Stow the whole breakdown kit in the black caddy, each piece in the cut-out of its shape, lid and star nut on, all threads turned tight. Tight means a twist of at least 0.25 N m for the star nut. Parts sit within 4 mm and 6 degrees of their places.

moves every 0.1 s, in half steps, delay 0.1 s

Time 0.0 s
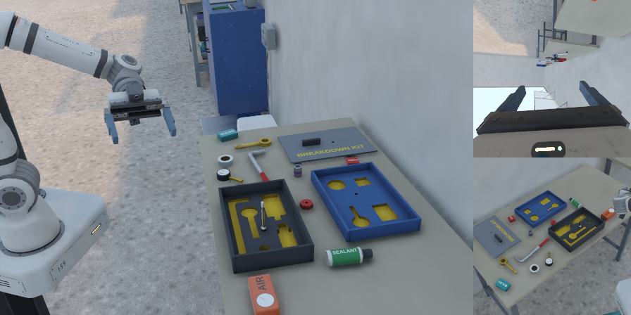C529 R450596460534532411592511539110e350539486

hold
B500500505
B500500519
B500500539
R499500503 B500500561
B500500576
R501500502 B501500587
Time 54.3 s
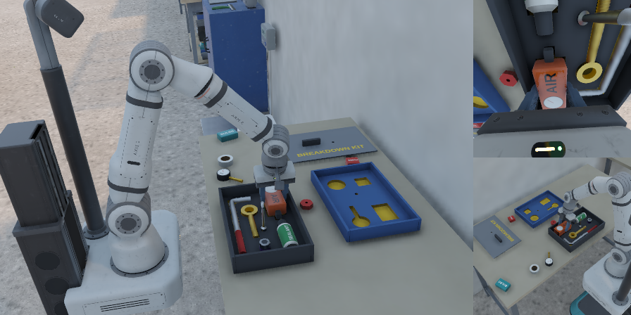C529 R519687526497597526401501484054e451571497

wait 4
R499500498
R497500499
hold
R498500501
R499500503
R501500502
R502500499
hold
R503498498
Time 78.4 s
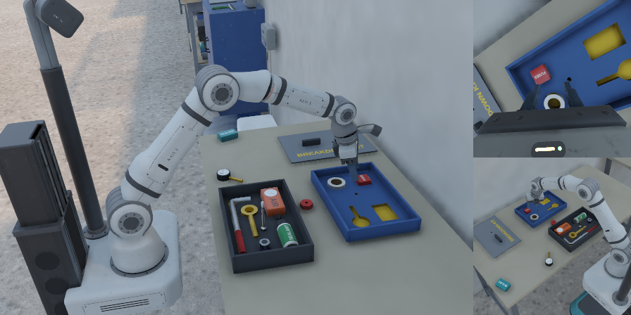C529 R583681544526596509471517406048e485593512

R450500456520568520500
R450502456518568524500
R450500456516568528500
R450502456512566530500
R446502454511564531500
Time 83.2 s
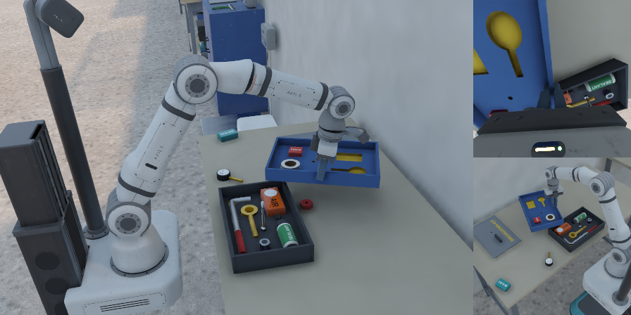C529 R551666520484599502483500401008e474582501

R479470485502430499500
R479470485502430499500
R476470485503428501500
R476472485501428502500
R476472485501430502500
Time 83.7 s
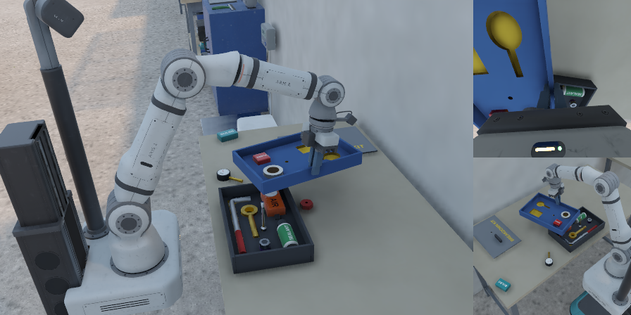C529 R546659515486599492546499411008e467578501

R473474484501430502500
R471474481502430503500
R471476481501428502500
R468486480501428502500
R465498480501430502500
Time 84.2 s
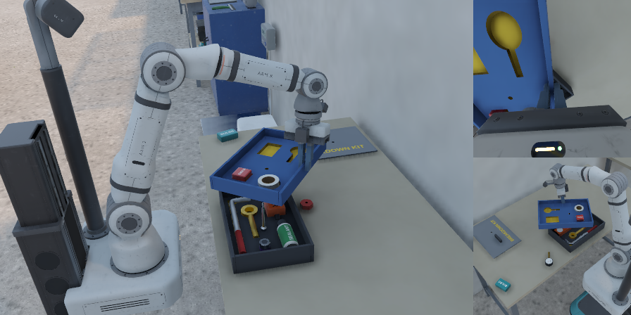C529 R539653511494599484590498457008e456573500

R470516484501432504500
R481530489501436504500
R492536495499450503500
R496528498499466503500
R497514499499482503500
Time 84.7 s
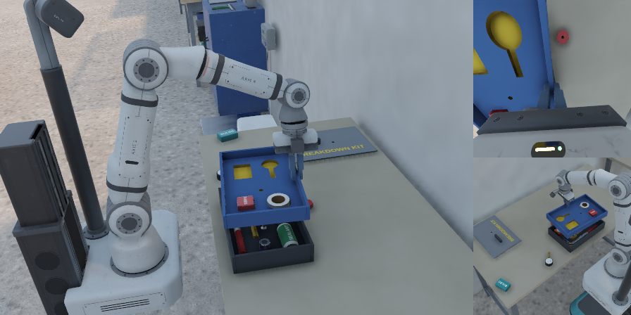C529 R534659508504598483600498509008e447570498

hold
hold
hold
R500500500501500504500
R498504501
R498508501
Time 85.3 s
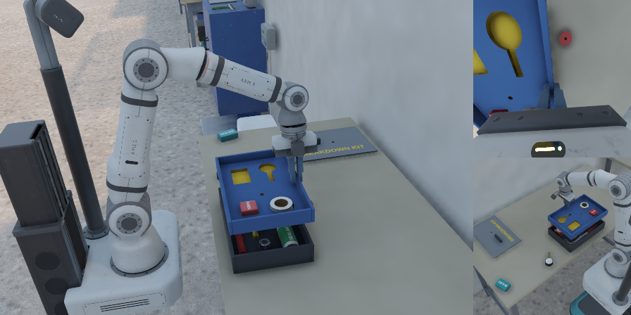C529 R534661508504599483599499515008e448570498

R497508499498500504500
R499508498
R500508500
R498510501
R497510499
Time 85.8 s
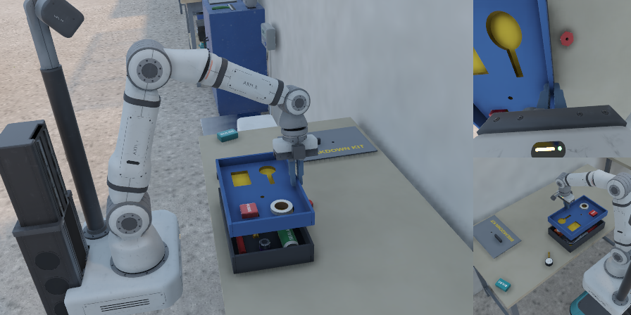C529 R534664508502599483599500515008e449570498

R499510498
R499510498
R500510500
R498510501
R498508501
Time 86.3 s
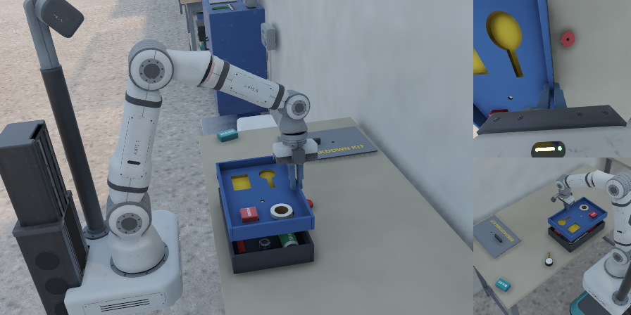C529 R534667508502599483599500515008e450571498

R497508499
R499508498
R500510500
R500510500
R498510501
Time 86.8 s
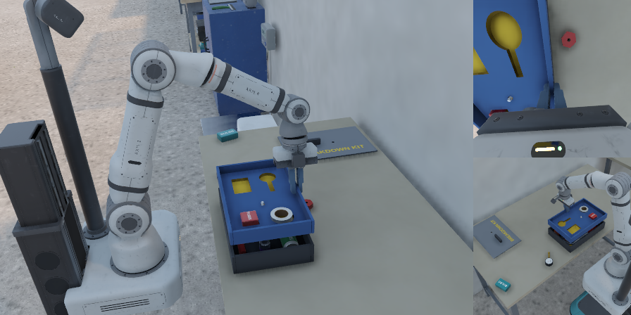C529 R534670508502599483599500515008e452571499

R497508499
R497510499
R499510498
R500510500
R500508500
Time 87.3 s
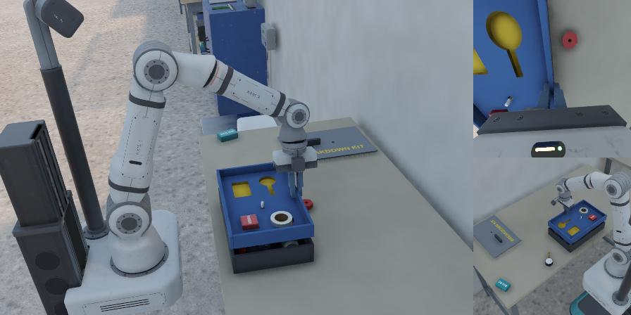C529 R534673508502599483599500515008e453572499

R498510501
R497510499
R499508498
R500506500
R500506500
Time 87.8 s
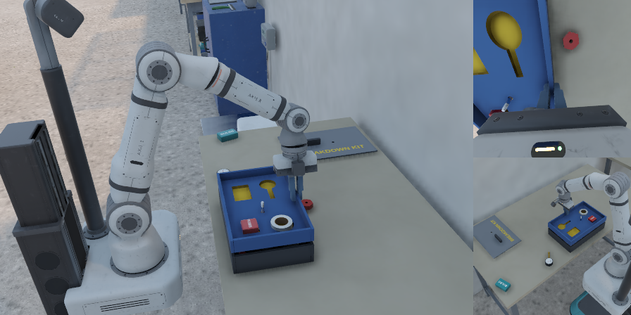C529 R534676508502599483599500515008e454572499

R498506501
R497506499
R497504499
R499502498
R500502500
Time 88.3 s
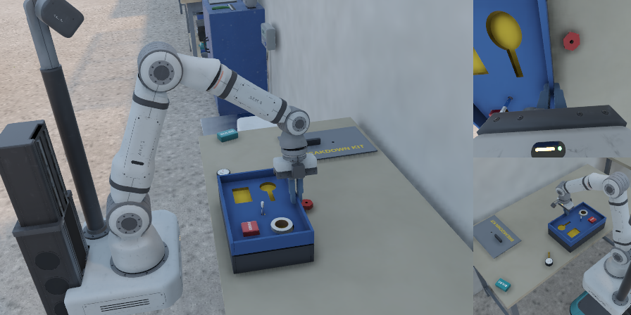C529 R534678508502599483599500515008e455573499

R500502500
R498502501
hold
hold
hold
R500502500500500500510
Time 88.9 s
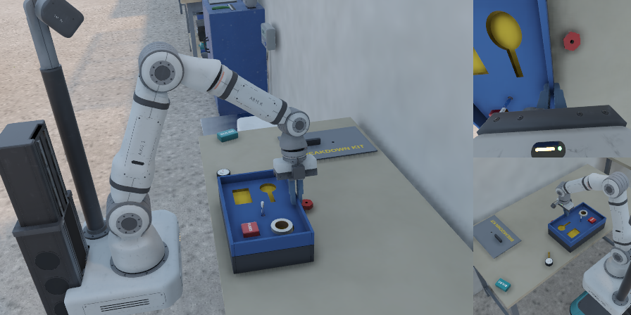C529 R534679508502598483599500515008e456573499

R500502500500500500506
hold
hold
hold
hold
hold
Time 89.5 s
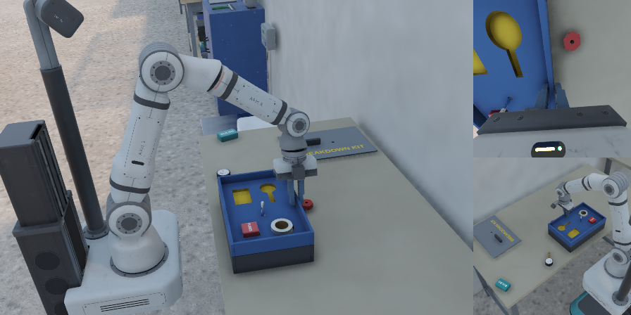C529 R534679508502598483599500515014e456573500

hold
R500476500
R498452501
R494432513503498501500
R489430531504496499500
R478444562507496500500
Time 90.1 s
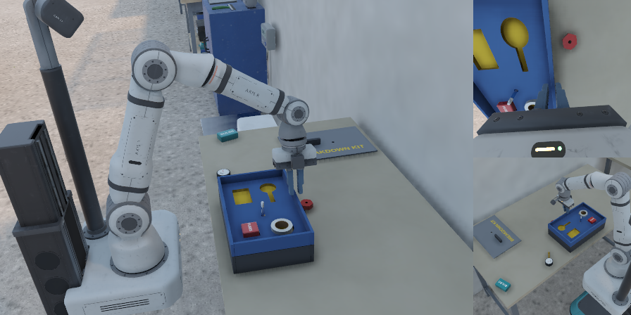C529 R534669509502599484599500516014e452571499

R469464592511496498540
R463490615515494493540
R461508623518492491540
R459518627523492487540
R461522628525492484540
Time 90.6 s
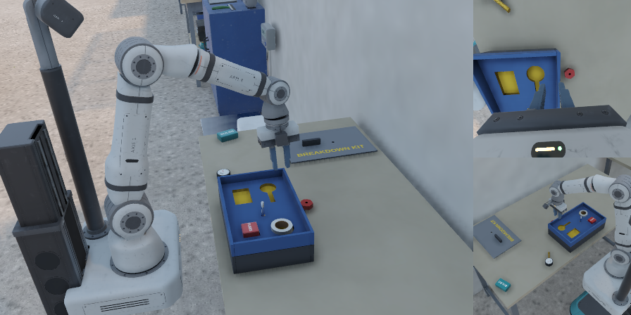C529 R525664535508600495598493521031e443569501

R462522629527490480540
R461522630526490481540
R460522629523490485540
R459524627521490489500
R459524627516490495500
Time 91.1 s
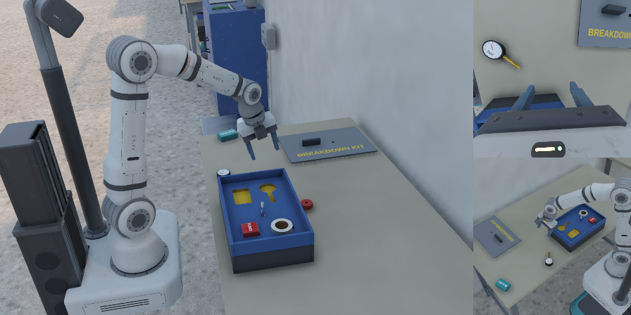C529 R514669567522596517593474525076e439569505

R458524625508490502500
R455524625504490509500
R453526622500490514500
R451526623499490520500
R451526623496490524500
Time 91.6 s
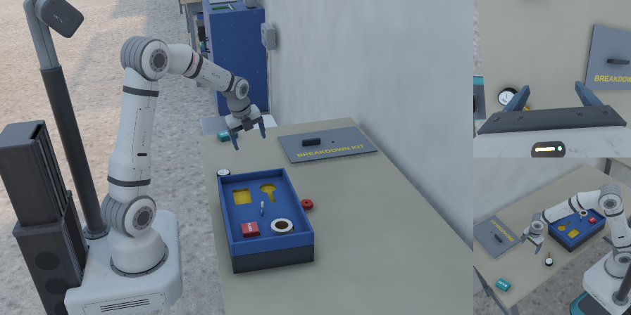C529 R503675598515596523592478532093e443573519

R451524623496488524500
R451524623498488523500
R453524622500490519500
R454526620503492515500
R457524617505494511500
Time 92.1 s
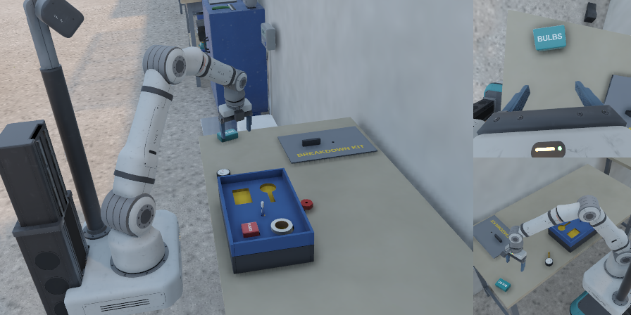C529 R490681629495598520591497541093e451585541

R461524609507494507500
R471528583
R482530552504498502500
R492520524
R500508507503500501500
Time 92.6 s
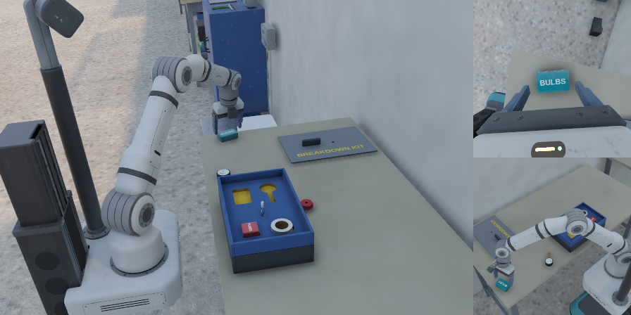C529 R481688650489597523590500544093e452597557

hold
hold
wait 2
R500500500
R500504500
R498508501
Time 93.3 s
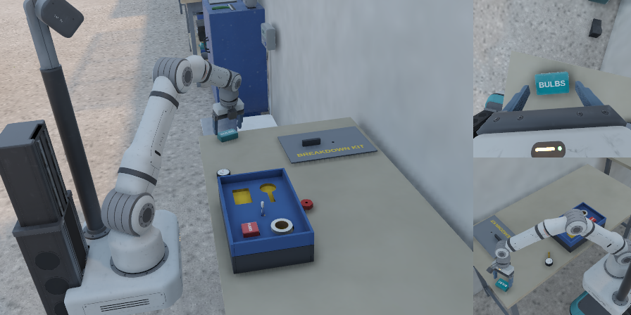C529 R482688650489596524590499544093e452598558

R498508501
R498508501
R501508502
R499510503
R499508503
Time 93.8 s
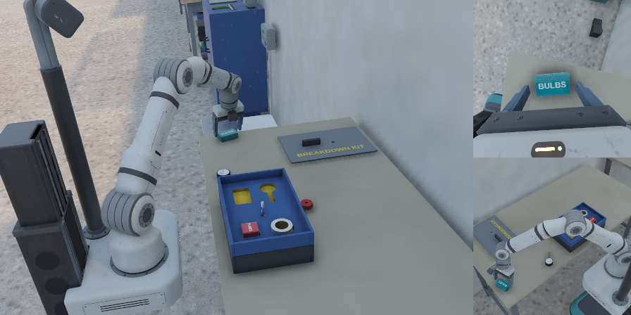C529 R482691651489596524590499544093e452599559

R498508501
R498508501
R498510501
R499508503
R499506503500500500474
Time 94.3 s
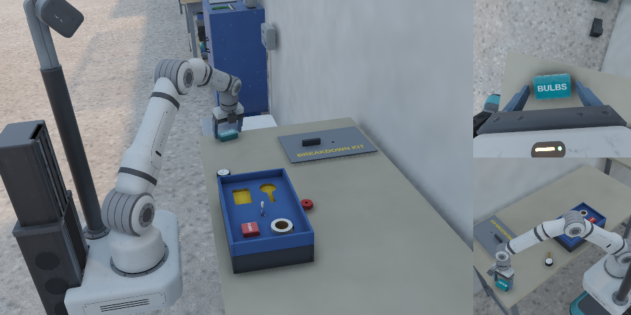C529 R481693651489596524590499544093e452600560

R498504501
hold
R500500500
hold
hold
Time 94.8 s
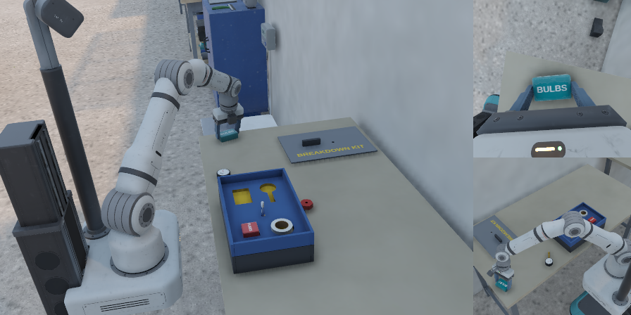C529 R481694652489596524590499544075e453600560

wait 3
R501478497500502500500
R501458487500506500500
R504442459497516499500
R508442428496528498500
R512450397497538495500
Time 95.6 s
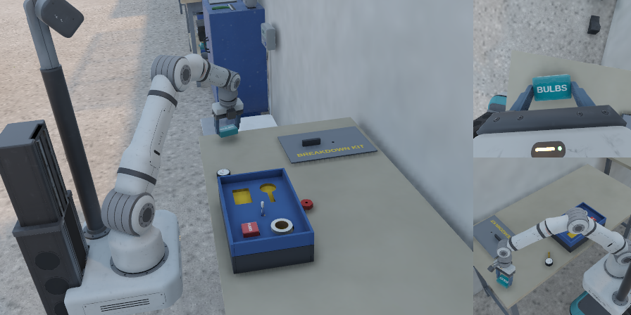C529 R482686646491597524593500537074e451596556

R514462379498544494500
R516472370502550492500
R518474369503554491500
R516474368506556491500
R516474368508558495500
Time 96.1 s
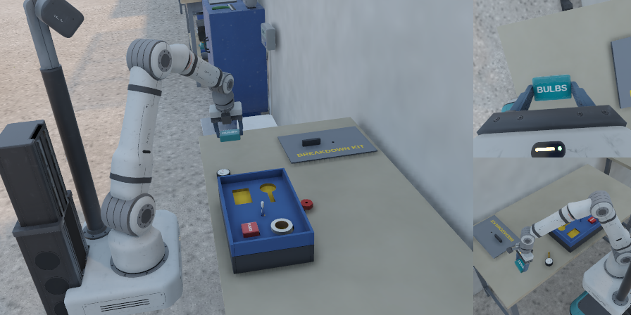C529 R486677616508596526600493496074e443577532

R514474367507560500500
R514474367506562506500
R514476367504562509500
R513476365500562512500
R512476364496560512500
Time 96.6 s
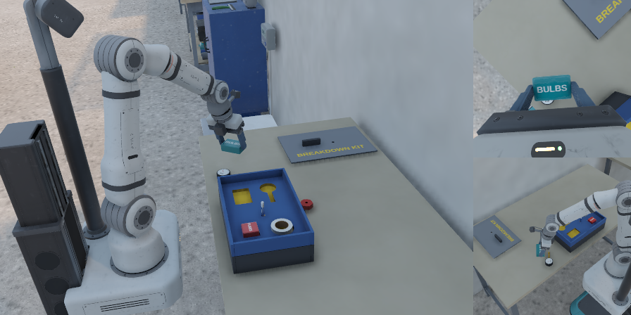C529 R490671582518595525584498445074e432568506

R512476364493560512500
R514476364492558510500
R514476364493558504500
R513480363494554502500
R513490365496550498500
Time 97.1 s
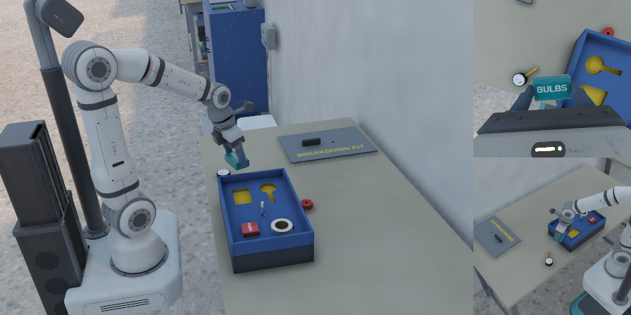C529 R493665548520597512546501411074e419566490

R514508379498544497500
R510528398499536496500
R509542432499526496500
R505544463501516497500
R503528486500508500500
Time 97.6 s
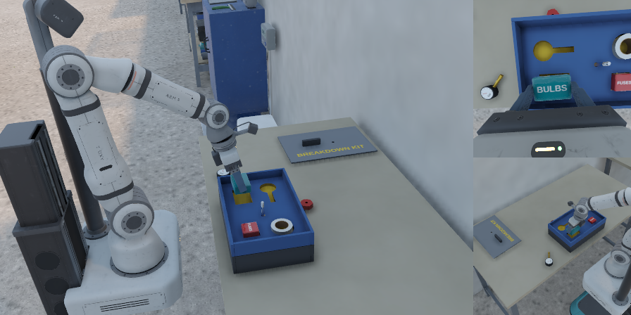C529 R496671523526597505516500401074e408567486

R502510496500504500500
R500500500
hold
R500500500
R500504500
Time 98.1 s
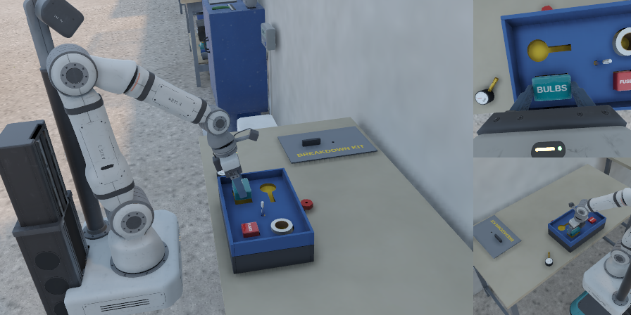C529 R496673522526597504514500401074e410567487

R500508500
R500512500
R501512502
R501510502
R500508500
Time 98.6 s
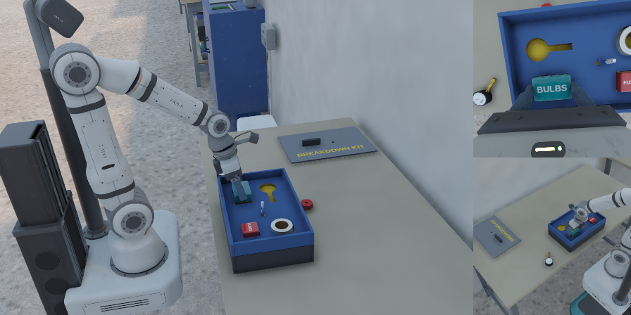C529 R496676522526597504514500401074e411567487

R499508498
R500508500
R500508500
R498508501
R498508501
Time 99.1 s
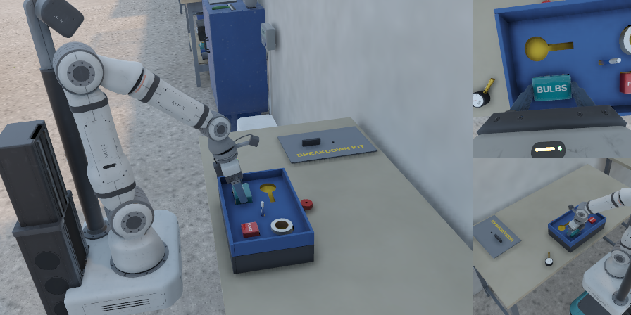C529 R496678522526597504514501401074e413567488

R500504500
hold
hold
R500498500500500500510
R500500500500500500507
hold
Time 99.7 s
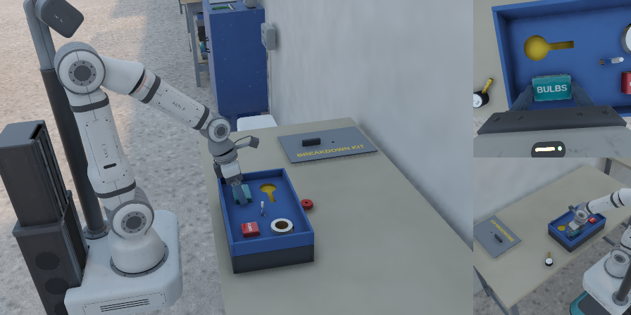C529 R496679522526597504514500401074e414566488

hold
hold
hold
R500480500
R499458503501502502500
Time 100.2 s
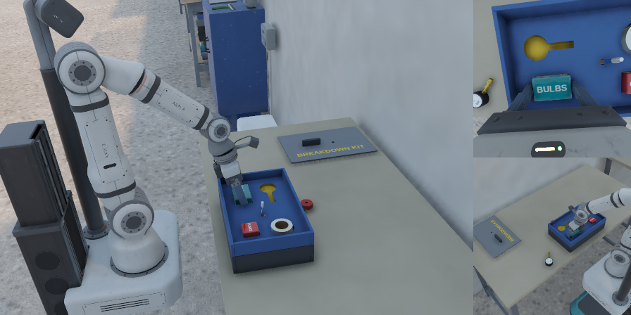C529 R496679522526597504514500401081e414566488

R497432509507514503500
R494424523512528507500
R487432546517540511500
R481454570518546512485
R477482589520552513500
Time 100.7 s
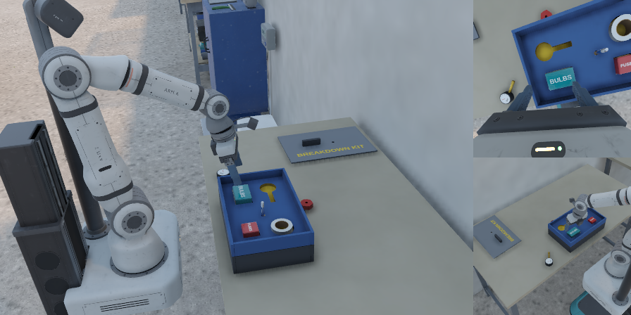C529 R494663528522597508492510401081e407567484

R475504597523558514500
R473520598524562515500
R474528596523564516500
R475536593519564521500
R475544590516562525500
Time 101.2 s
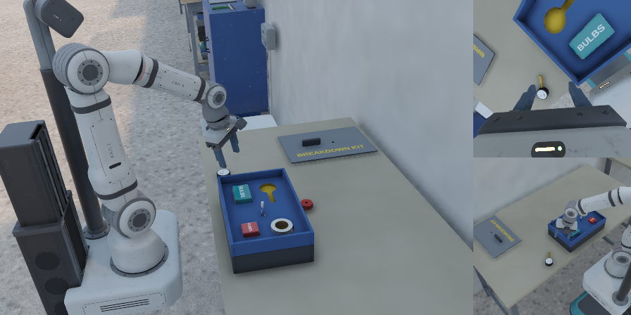C529 R487665552515597516442522421066e415566487

R476554587514560529500
R474560584514558532500
R476572573511556531500
R482580560510550530500
R489574538507536522500
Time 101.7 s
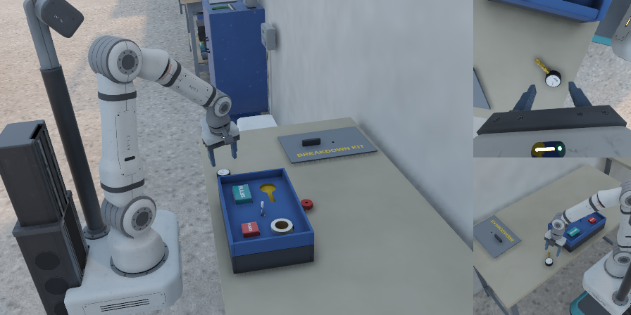C529 R481680573499597523408508463066e430567502

R496556519504524514500
R499530506503512505500
hold
hold
hold
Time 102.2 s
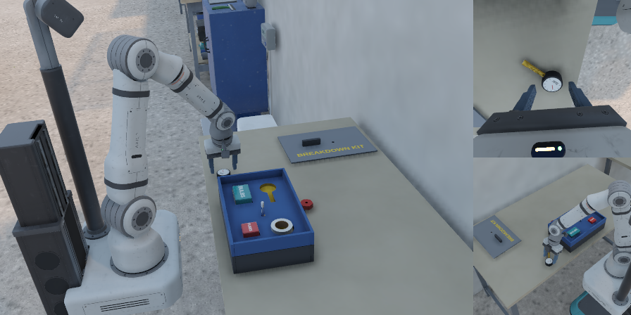C529 R480690577495596526403501477066e438570511

hold
R500504500500498500500
R498506501500496500500
R499510503500494500500
R501508502500494500500
R501508502
R499508503500498500500
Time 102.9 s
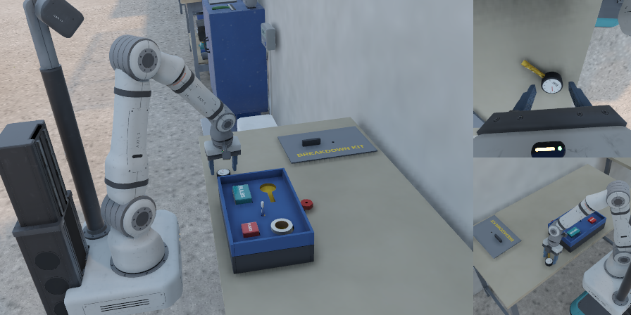C529 R480691577494596526404501473066e439570512

R498510504
R499510503
R501510502
R498508501500500500474
R498506501
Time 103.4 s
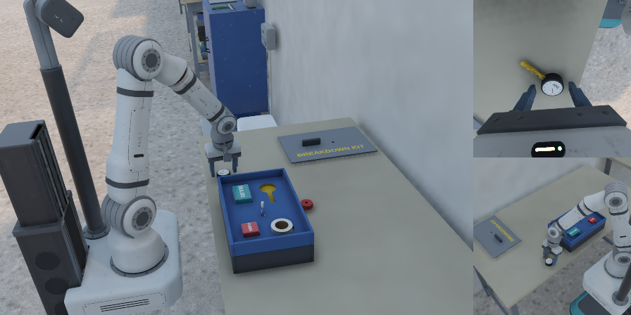C529 R480694578493596526404501473066e441571514

R498504501
hold
hold
hold
hold
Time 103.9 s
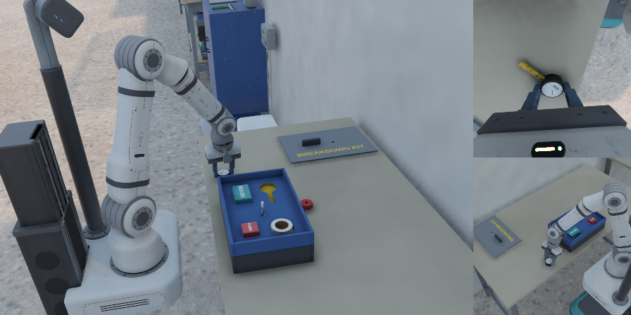C529 R479695578493596526404501473046e441571515

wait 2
R502480499500502500500
R505456497500506500500
R510426486498516497500
R521410474497526495500
R539408453496536491500
R553416435497542488500
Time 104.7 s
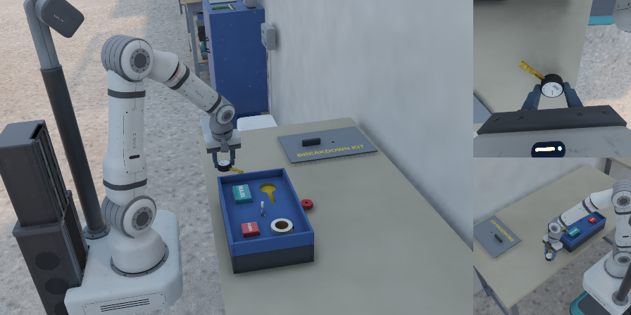C529 R482682575498597525402502483046e434568506

R564432418497548488500
R570446409497550492500
R573460403499552498500
R574470402502550503500
R573484400504548507500
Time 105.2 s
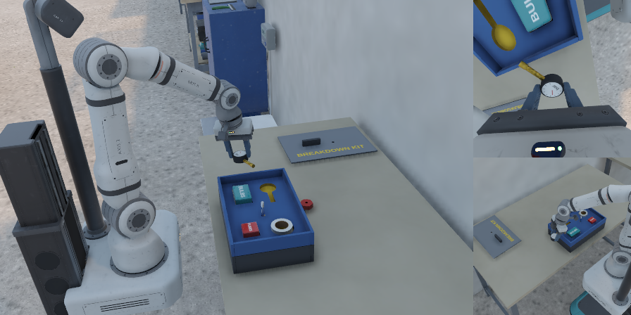C529 R498665555514597521403509523046e423566493

R571500404505544508500
R561522417505536508500
R547540436505528504500
R530550462503520501500
R514548481502514499500
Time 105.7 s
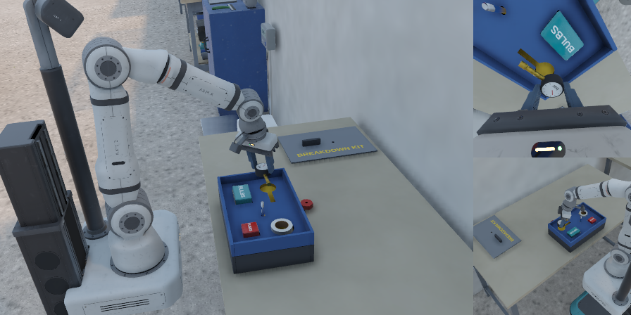C529 R514667533515597521417501555046e428566494

R503530493
R501512497500502500500
hold
hold
hold
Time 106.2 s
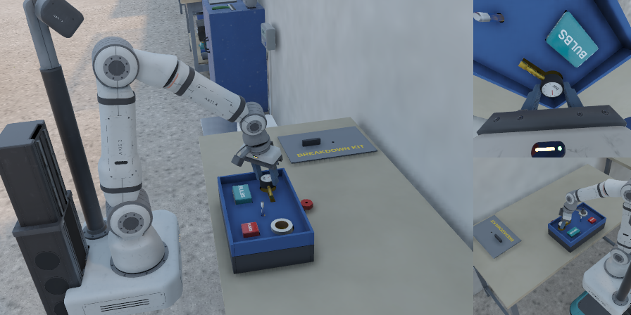C529 R516674531517596521420501561046e432567495

R498504501
R501508502
R501512502
R500510500
R500510500
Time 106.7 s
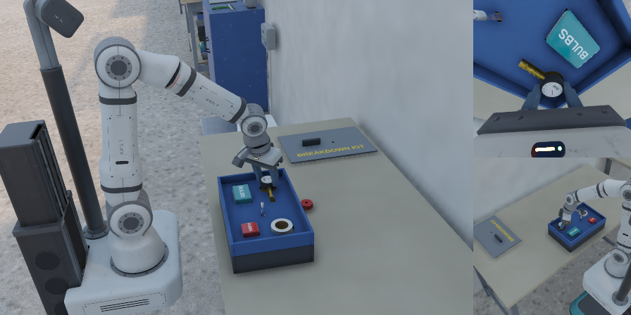C529 R516675531516596521420500560046e433567495

R500508500
R500508500
R500508500
R500508500
R500498500
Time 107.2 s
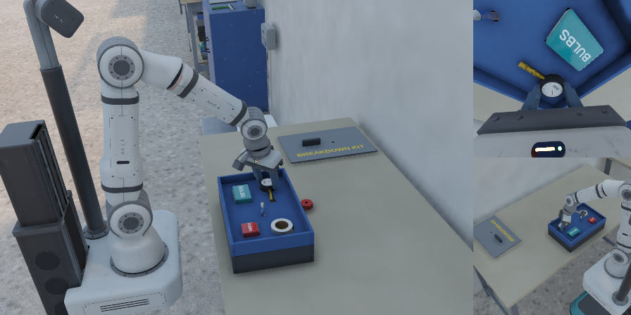C529 R516677531517596521420501560046e434567496

hold
hold
R500498500
hold
hold
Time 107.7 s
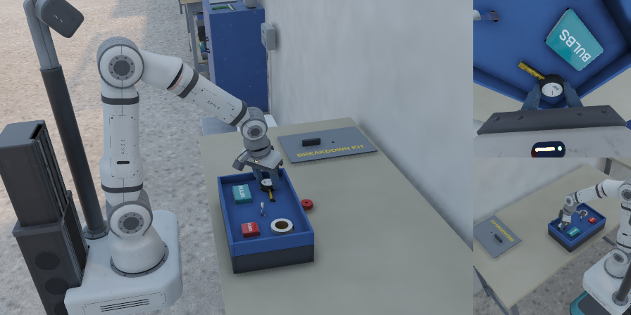C529 R516677531516596521420500560046e434567496

R500498500
R499494498
R499492498
hold
hold
R500502500
